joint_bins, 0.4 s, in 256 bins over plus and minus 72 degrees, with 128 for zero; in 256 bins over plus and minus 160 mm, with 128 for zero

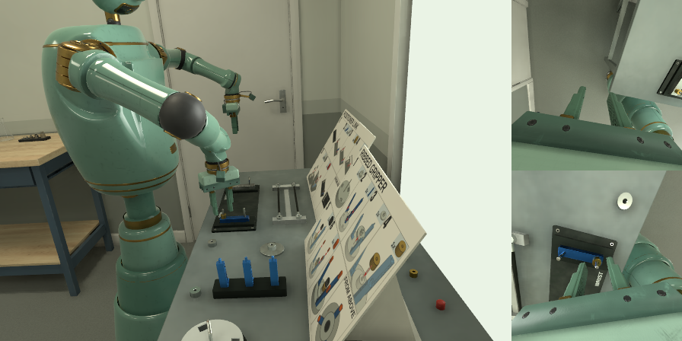R joints 73 32 -114 116 -146 80 -47, 304 -125 56, 0 0 -100, -89 -46 0, 36. L joints 55 90 -75 123 101 -84 59, 301 422 172, 0 0 -100, 0 -100 0, 40. Torso joints 462. Base. Camera 478 -1079 508, -7 94 -33, 100 4 -8

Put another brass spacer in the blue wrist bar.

136 131 131 137 133 135 127 84 128 128 128 128 128 128 128 93 128 128 128 128
